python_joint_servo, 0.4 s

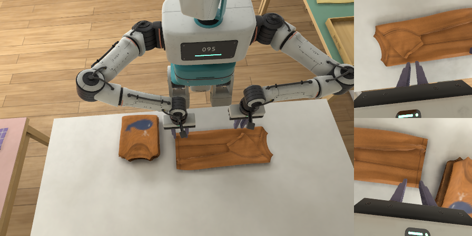R joints 105 33 -118 124 86 -67 88, 353 -122 44, 5 0 -100, 3 -100 0, 42. L joints 88 43 -91 128 87 -89 -93, 334 141 87, -1 0 -100, 4 -100 0, 17. Torso joints 318. Base. Camera 716 -94 1006, -42 -4 -90, 2 100 -5
right.servo_j([1.825, 0.580, -2.061, 2.172, 1.502, -1.166, 1.530])
right.gripper.move(0.042)
left.servo_j([1.532, 0.750, -1.590, 2.235, 1.527, -1.553, -1.619])
left.gripper.move(0.017)
torso.move(0.318)
base.move(0.000, 0.000, 0.000)

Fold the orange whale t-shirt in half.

right.servo_j([1.825, 0.590, -2.062, 2.179, 1.493, -1.159, 1.522])
right.gripper.move(0.039)
left.servo_j([1.533, 0.674, -1.580, 2.125, 1.528, -1.554, -1.653])
left.gripper.move(0.023)
